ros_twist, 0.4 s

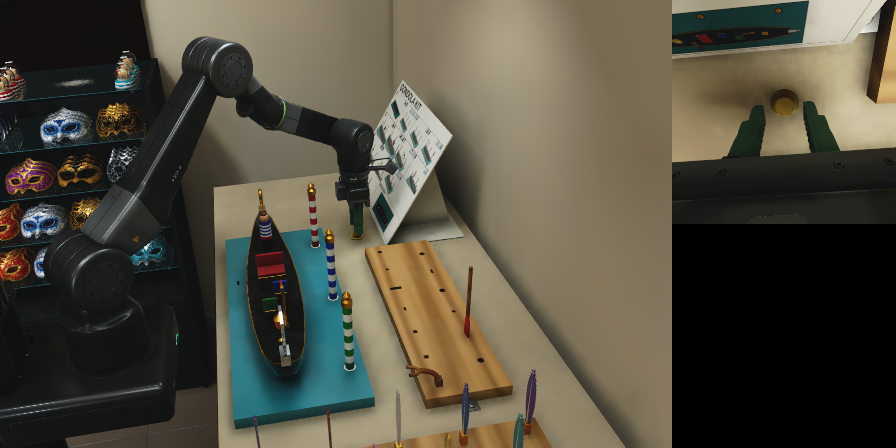R 600 313 34, 0 0 -100, 0 -100 0, 38. Base. Camera 353 -1007 805, 13 86 -50, 98 -18 -5

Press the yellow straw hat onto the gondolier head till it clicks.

twist: {linear: {x: 0.001, y: -0.001, z: -0.038}, angular: {x: 0.00, y: 0.00, z: 0.00}}
gripper: {position: 0.038}
cmd_vel: {linear: {x: 0.000, y: 0.000}, angular: {z: 0.000}}
